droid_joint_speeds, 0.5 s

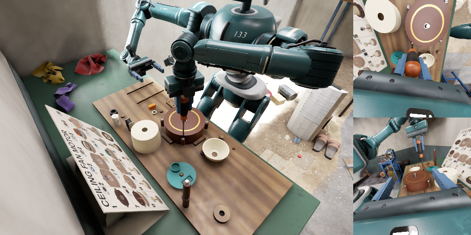R joints 110 72 -139 110 -163 -58 54, 383 -174 1010, 3 100 1, 100 -3 0, 100. L joints 116 30 -102 97 -69 89 -46, 451 109 1045, 1 1 -100, -94 35 -1, 29. Torso joints 360. Base. Camera 784 460 1485, -46 -54 -71, -75 66 -1

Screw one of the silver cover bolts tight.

[0.00, 0.00, 0.00, 0.00, 0.00, 0.00, 0.00, 0.09, 0.18, -0.07, -0.26, -0.07, 0.19, -0.14, 1.86, 1.00, -0.001, 0.000, 0.000, 0.000]
